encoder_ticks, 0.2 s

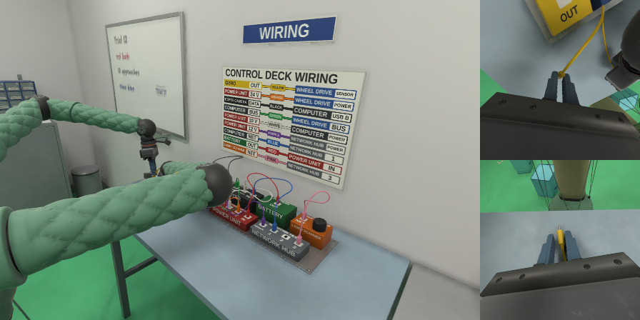R joints 93 5 -107 90 135 -100 57, 566 153 15, -70 -31 -64, -40 92 0, 21. L joints 117 65 -119 116 103 -73 14, 686 348 103, 3 -16 -99, -54 -83 12, 10. Torso joints 530. Base. Camera 299 -764 587, 60 73 -34, 78 -62 4
3110,2109,828,3070,3587,909,2698,21,3383,2786,696,3369,3220,1214,2211,10,530,0,0,2048

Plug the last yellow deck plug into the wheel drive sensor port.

3111,2109,828,3071,3587,910,2699,0,3383,2786,696,3369,3220,1214,2211,0,530,0,0,2048
